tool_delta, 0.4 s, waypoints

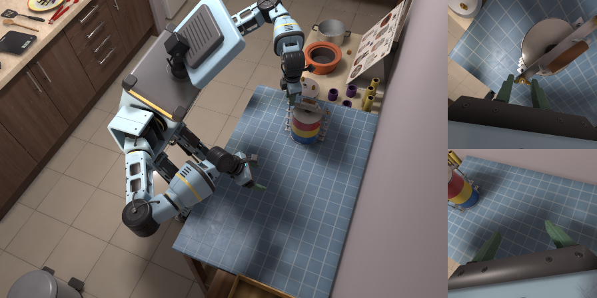R 28 1172 681, 61 78 11, 18 -1 -98, 92. L 178 1171 1049, 0 100 0, 19 0 -98, 35. Base. Camera 1376, -7 82 57, 100 9 0

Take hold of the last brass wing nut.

L500500500500500513487
